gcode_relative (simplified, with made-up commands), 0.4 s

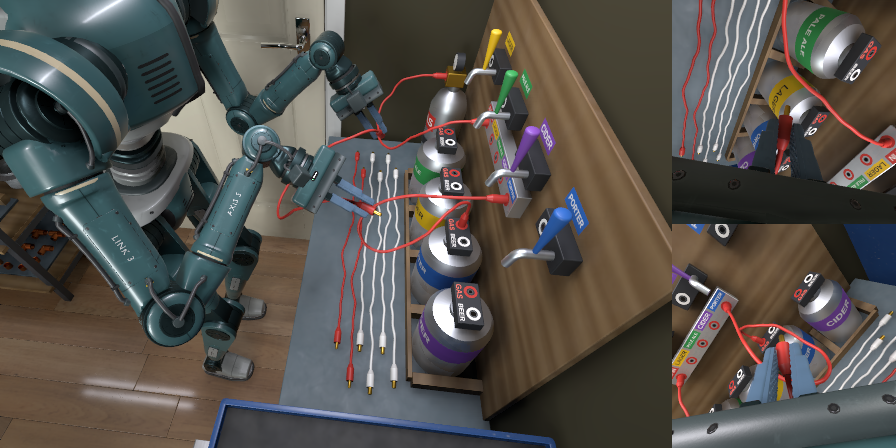R 468 -128 336, 89 -16 -44, -39 -75 -53, 14. L 489 145 301, 59 -16 -79, 80 21 56, 14. Base. Camera 454 -582 839, -5 63 -78, 99 10 2

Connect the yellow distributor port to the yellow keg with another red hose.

T1 G91 G1 X38.6 Y69.3 Z27.3 A2.9 B-1.4 C12.0 S0.3
T2 G91 G1 X64.6 Y-24.6 Z22.8 A-15.2 B3.7 C3.7 S0.0
